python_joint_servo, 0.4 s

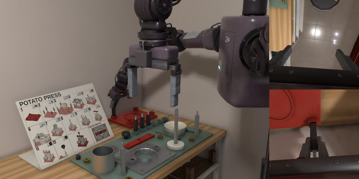R joints 82 60 -117 53 -38 -2 132, 581 -630 98, 36 -31 -88, 65 76 0, 15. L joints 167 51 -144 123 -82 42 -165, 377 278 423, 0 0 -100, -78 62 0, 110. Torso joints 864. Base. Camera 393 926 615, 4 -96 -26, -100 -4 -1
right.servo_j([1.435, 1.050, -2.042, 0.922, -0.665, -0.035, 2.296])
right.gripper.move(0.015)
left.servo_j([2.922, 0.888, -2.505, 2.145, -1.427, 0.726, -2.884])
left.gripper.move(0.110)
torso.move(0.864)
base.move(0.000, 0.000, 0.000)

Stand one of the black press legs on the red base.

right.servo_j([1.402, 1.031, -2.036, 0.891, -0.642, -0.025, 2.300])
right.gripper.move(0.000)
